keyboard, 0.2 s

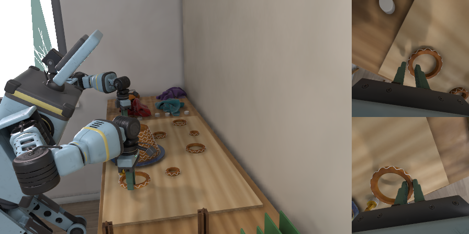R -172 573 981, 0 100 -1, -10 -1 -99, 15. L -309 600 1747, -1 100 0, 48 1 -88, 24. Base. Camera 652, -1 32 95, 100 4 0

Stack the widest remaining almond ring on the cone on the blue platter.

R> a1 r26 w40 q4 x5
